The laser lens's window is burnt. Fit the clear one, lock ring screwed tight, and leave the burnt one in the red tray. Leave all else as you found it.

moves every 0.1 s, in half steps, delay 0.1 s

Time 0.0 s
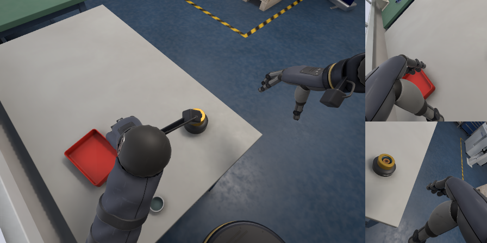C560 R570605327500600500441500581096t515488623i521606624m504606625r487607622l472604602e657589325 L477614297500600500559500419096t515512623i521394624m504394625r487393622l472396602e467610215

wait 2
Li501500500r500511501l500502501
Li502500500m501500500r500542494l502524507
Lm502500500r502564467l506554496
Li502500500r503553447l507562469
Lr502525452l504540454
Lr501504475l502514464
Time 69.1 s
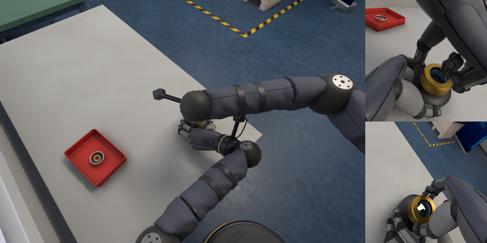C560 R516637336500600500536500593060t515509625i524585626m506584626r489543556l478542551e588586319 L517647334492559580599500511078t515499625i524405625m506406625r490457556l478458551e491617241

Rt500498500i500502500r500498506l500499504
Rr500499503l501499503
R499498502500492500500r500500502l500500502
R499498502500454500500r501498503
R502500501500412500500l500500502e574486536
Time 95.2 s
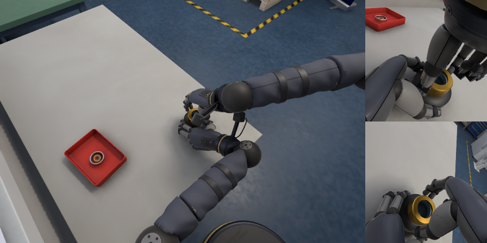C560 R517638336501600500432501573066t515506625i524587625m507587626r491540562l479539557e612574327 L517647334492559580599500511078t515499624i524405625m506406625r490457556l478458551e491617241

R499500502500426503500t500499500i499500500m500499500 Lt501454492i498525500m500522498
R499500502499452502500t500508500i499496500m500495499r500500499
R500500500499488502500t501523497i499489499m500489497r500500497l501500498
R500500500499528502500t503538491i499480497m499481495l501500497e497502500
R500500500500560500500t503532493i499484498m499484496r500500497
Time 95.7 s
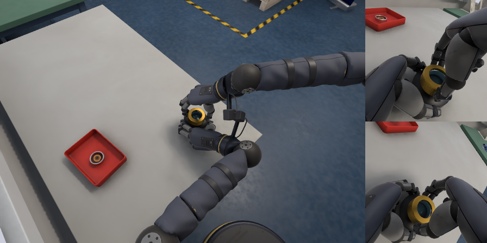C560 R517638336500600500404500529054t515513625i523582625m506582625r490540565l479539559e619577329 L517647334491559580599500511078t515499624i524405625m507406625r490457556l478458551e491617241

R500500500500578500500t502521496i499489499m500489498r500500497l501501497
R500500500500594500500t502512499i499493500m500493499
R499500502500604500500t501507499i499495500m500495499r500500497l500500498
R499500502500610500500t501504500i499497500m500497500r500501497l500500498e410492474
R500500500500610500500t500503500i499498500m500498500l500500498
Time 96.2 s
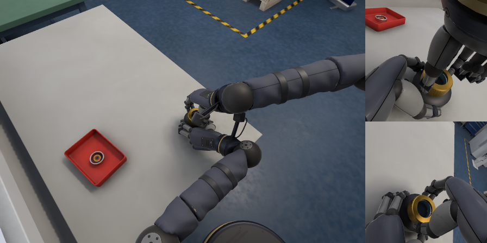C560 R517638336500600499451500587053t515513625i524582626m506582625r490540561l479540555e608575326 L517647334491559580599500511078t515499624i524405625m507406626r490457556l478458551e491617241

R500500500501610498500t500502500i499499500m500499500l500501498
R500500500500600497500t500502500r500501500l500501500e414512459
R500500497500560497500t501506500i500498500m500498500
Rt501510499i500496499m500496499r500501499l500501500
R500500500500502500500t501513499i499494500m500494499l500501499
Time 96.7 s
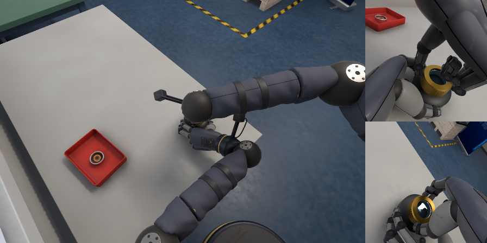C560 R516638336500600500536500593055t515512625i523582626m506582625r490542559l478541553e587577318 L517647334492559580599500511078t515499624i524405625m507406626r490457556l478458551e491618242

Rr500501498l500501498
Rt501510499i499494500l500500499
Rt500503500i500498500m500499500r500500501l500500501
R500500503500488500500t500499500i501501500m500501500
R500500503500448500500t500497500i500503500m500503500
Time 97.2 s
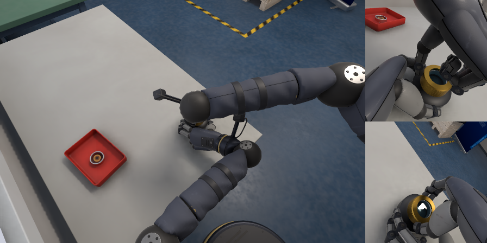C560 R516638336500600500536500593054t515512625i524582626m506582625r490542557l478541552e587577317 L517647334492559580599500511078t515499624i524405625m507406626r490457556l478458551e491618241

R500500503500410500500t500497500i500504500m500504500e577484536
R502500501500394500500t500496500i500505500m500505500
R501500498500390500500m500503500e592496533
R500500497500390500500
R500500500500392500500t500504500i500497500m500495500r500498508l501497507e580508520
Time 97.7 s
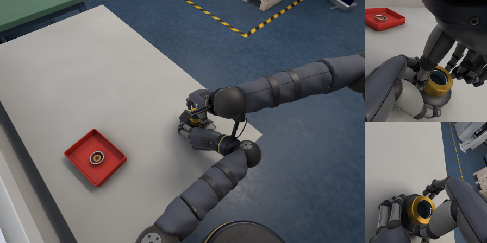C560 R516638336501600500452500588065t515508625i524587626m506587625r490542558l478542553e605574325 L517647334491559580599500511078t515499624i524405625m507406626r490457556l478458551e491617241

R500500500499404502500e561502512
R499498502499418502500m500495500
R499498502499434502500t500503500i500496500
R499500502499464502500t500509499m500495499r500500499l500501499
R502502501499498502500t501525496i499488499m500488498r500500497l501500498
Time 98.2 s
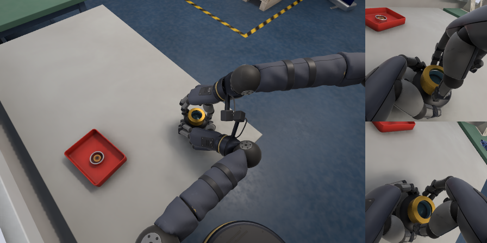C560 R516638336501600500405501530056t516511625i524583626m506582625r490540566l479539560e619577329 L517647334492559580599500511078t515499624i524405625m507406626r490457556l478458551e491617241

R500502500500538500500t502539489i498482497m500481495l501500497e493504499
R498500499500566500500t502533492i498484498m500483496r500500497l501500497
R497500500500584500500t502527494i499486498m500484497r500500497
R499500502500598500500t502518497i499491499m500489498r500500497l501500497
R499500502502606501500t502512499i499494500m500492499r500500497l500500498
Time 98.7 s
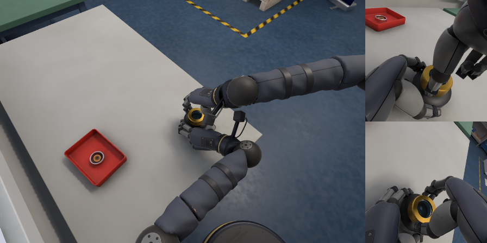C560 R517638336500600499431501573052t515514624i524581625m506581625r490540562l479539556e615577328 L517647334491559580599500511078t515499624i524405625m507406626r490457556l478458551e491618241

R499500502501610498500t501509499i499496499m500493499r500500497l500500498e408494472
R499500502501612498500t501507500i499497500m500495500l500500498
R500500500501612498500t501506500i499498500m500496500r500501498l500501498e401510459
R498500499500590500500t501504500i500499500m500498500r500501500l500501500
R498500499501544498500t500501500i501500500m500500499r500500501l500500501
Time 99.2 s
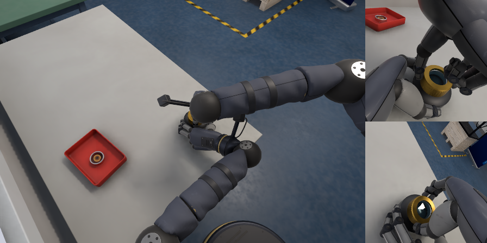C560 R516638336499600500526500597054t515512625i524581626m506581626r490541558l479540553e592577320 L517647334492559580599500511078t515499624i524405625m507406626r490457556l478458551e491617241

R500500500501490498500t500499500i500501500m500501500
R502500501500438500500t501498500i500503500m500502500e552486525
R502500501498404499500t500497500i500504500m500504500
R503500500498392499500t500494500i500505500m500506500r500500501l500500501e588488535
R500500500500390500500t500496500m500504500r500500502l500500502
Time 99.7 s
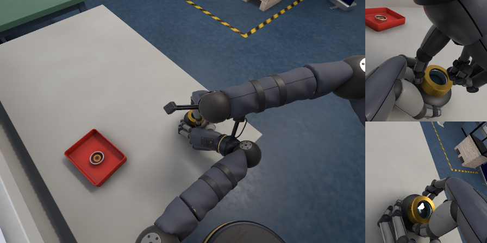C560 R516638336500600500485500599060t515509625i524585626m506584625r491540559l479539554e597577323 L517647334492559580599500511078t515499624i524405625m507406626r490457556l478458551e491618242

R500500500500390500500
R501502498499396502500t500504500i499496500m500495500r499500506l500500505e574510518
R500500500499408502500e555500510
R499498502499418502500t500504500m500495500e535504506
R499500502500442503500t500504500i500497500m500499500r500500501e519502503
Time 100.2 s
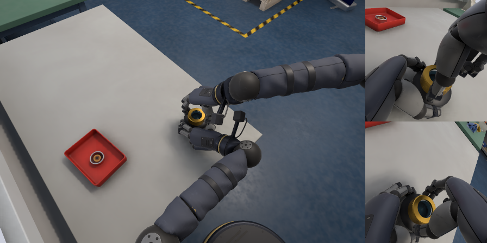C560 R517638336501600500411501545059t515509625i523584626m506583626r490540566l478539559e617577328 L517647334492559580599500511078t515499624i524405625m507406626r490457556l478458551e491617241

Rt500500499i500499500m500499500
R500500500499514502500t500511499i500495500m500494499r500500498l501500499
R500500500498550499500t501525496i499488499m500487497r500500497l501500497
R500500500498570499500t502533494i499484498m500483496
R500500500500586500500t502525496i499487498m500487497r500500497e455476488
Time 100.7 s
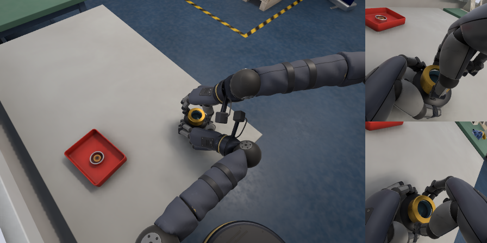C560 R517638336500600500414501551053t515514624i524581626m506581625r490540564l479539558e618575328 L517647334492559580599500511078t515499624i524405625m507406626r490457556l478458551e491618241

R499500502500600500500t502520497r500500497l501501497
R499500502500608500500t501514498i499491499m500490498e414486475
R499500502500610500500t501510499i499494499m500493499r500500497
R500500500501610498500t501507499i499495499m500494499r500501497l500500498
R500500500501610498500t501506500i499497500m500496500r500500498e405514457
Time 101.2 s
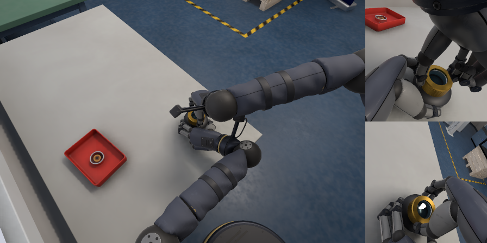C560 R516638336499600499492501600053t515512624i524580625m507580625r490540560l479540554e600572323 L517647334492559580599500511078t515499624i524405625m507406626r490457556l478458551e491617241

R500498500501578498500t500503500i500499500m500498500r500500499
Rt500501500i500501500m500501500r500500502l500500501
R501500498500480500500t500499500i500502500m500502500r500500502
R500500500500442500500t500498500i500503500m500503500
R500500500500422500500t500496500i500504500m500504500e564486530
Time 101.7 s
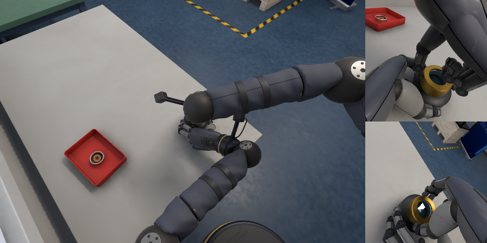C560 R516638336500600500523500597057t515510624i524582625m507582626r490540560l478540554e588574318 L517647334492559580599500511078t515499624i524405625m507406626r490457556l478458551e491618242

R500500500498418499500t500501500i500498500m500498500r500500506l500499505
R500500500498418499500t500507500i499496500m500496499r500500505e572494527
R500500500499418502500t500501500i499499500m500499500r500500505
R501500498499442502500t500507500i499497500m500497499r500500501
Rt500515498i500492499m500492498r500501498l501500498
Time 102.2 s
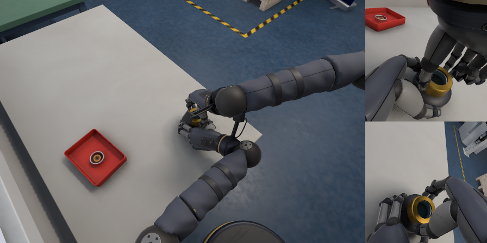C560 R517638336500600500451500587057t515511625i523582625m507582625r490540566l478539559e606572325 L517647334492559580599500511078t515499624i524405625m507406626r490457556l478458551e491618241

R498502499500520500500t501526496i499486499m499487497r500500497e484494494
R497502500500558500500r500500497l501501497
R499500502500578500500t502521497i499488499r500500497l501501497
R500500500500582500500t502515498i499492499m500492499r500500497e431502473
R500500500500582500500t502511499i500494500m500494500r500500497l500500498
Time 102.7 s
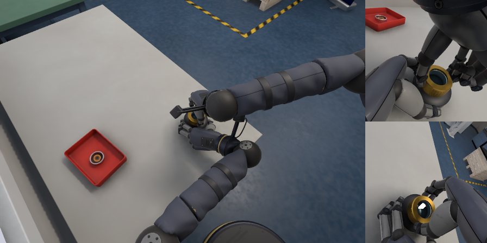C560 R516638336500600499488501599052t514513624i524580625m506580625r490540562l479540556e600572323 L517647334492559580599500511078t515499624i524405625m507406626r490457556l478458551e491618241

R500500500500582500500t501508500i500496500m500496500l500500498
R500500500500558500500t500504500i500498500m500498500r500501500l500500499
Rt500501500i499500500m500500499r500500501l500500501
R500502500501470498500t500499500i500502500m500502500e519486508
R500502500501422498500t501498500i500503500m500503500r500500501
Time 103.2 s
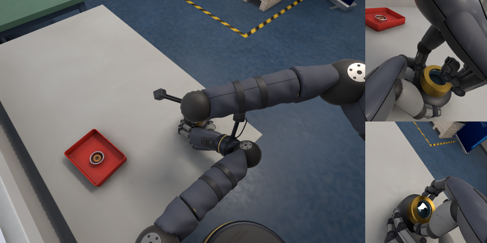C560 R516638336500600500533500594055t514511625i524582626m506582625r491540561l479540554e587575317 L517647334492559580599500511078t515499624i524405625m507406626r490457556l478458551e491617242

R500500500500398500500t500497500i500504500m500504500
R502500501498392499500t500495500i500505500m500505500r500500502l500500502e597494537
R502498501500390500500t500496500m500503500l501499502 Lt502455492i499526499m498522497
R500500500499390502500t501500500i500500499m501500500l501499503e586510525
R500500500499400502500i500498500r499500502l500499502e564500514
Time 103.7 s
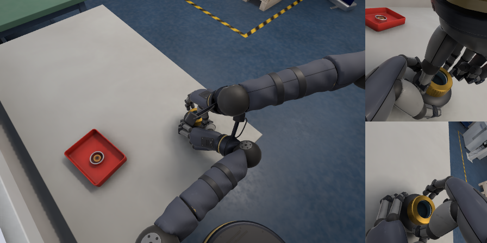C560 R517638336501600500441501581066t514506625i524587626m506587625r491540563l479539557e607572326 L517647334492559580599500511078t515499624i524405625m506406626r490457556l478458551e491617241

R500498500500416503500l500500502
R499498502500426503500m500499500r500500502
R500500503499448502500r500500502l500500501
R500500503499478502500
hold
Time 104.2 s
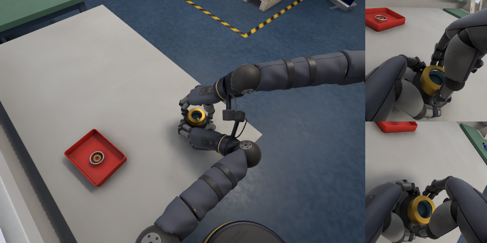C560 R516638336500600500404500528062t515508625i524585626m507585625r490540565l479539559e619575328 L517647334491559580599500511078t515499624i524406625m506406625r490457556l478458551e491617241

hold
Ri500499500m500498500
Rt500509500i500496500m500495500
hold
R500500500500504500500t500504500i500496500m500495500
R500500500500522500500t500499500i500500499m500499500
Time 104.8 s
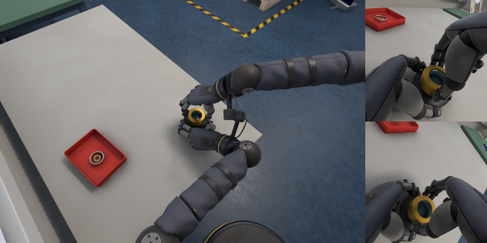C560 R517638336500600500404500528055t515512625i524582626m507582625r490540566l478539559e619576329 L517647334492559580599500511078t515499624i524406625m506406625r490457556l478458551e491617241

R500500500500542500500t501515498i499493499m499492498r500500499l501500499e487474494
R500500500500550500500t503532493i498485498m499485496r500500497l501500497
R500500500501550498500t504543487i498479497m499479494
R499498502500550500500r500500497
R497498500500550500500t504542486i498477496m500477494r500500497l501501497
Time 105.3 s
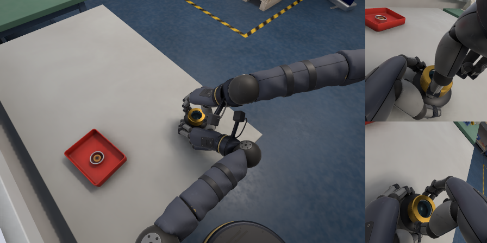C560 R517639336500600500422500563051t515515624i524581625m506581625r490540563l479539557e615571327 L517647334491559580599500511078t515499624i524406625m506406625r490457556l478458551e491617241

R499498502500550500500e462486489
R499498502500550500500t503540487i498478496m500479494r500500497
R499498502500550500500t502535490i498482497m500482495r500500497l500500498
R500498500500550500500t502529493i498485498m500485496l500500498
R500498500500552500500t502524496i498488499m500488498r500501497l500500498
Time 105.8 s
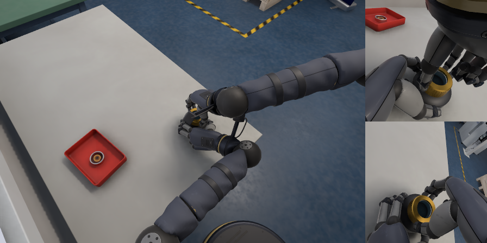C560 R517638336499600500460500591051t515514624i524580625m506580625r490540559l479540553e606569325 L517647334492559580599500511078t515499624i525406625m506406625r490457556l478458551e491617241

R500498500498552499500t502521497i498490499m500489498l500501498e453496481
R500498500498550499500t503519497i498491499m500490498
R500498500501550498500t504518498i498492499m499491498r499501499
R500498500500550500500t506522497i498490499m499489498r499502499l500501500
R501498498500548500500t508532493i498485498m499484496
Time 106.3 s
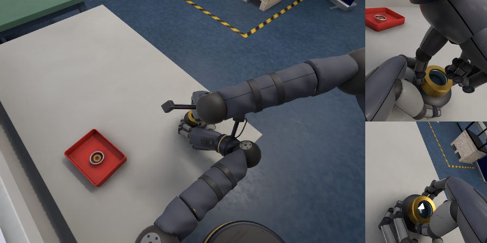C560 R516638336500600500506500600052t511513624i524580625m507581625r490541557l479541551e594570320 L517647334492559580599500510078t515499624i525406625m506406626r490457556l478458551e491617241

R501498498500538500500t509540489i497481497m499480495
R501500498498526499500t512540489m499479494
R500500500500498500500t516538490i496483497 L500500500500500500500
Rt518538490m498479494 L500500500
hold
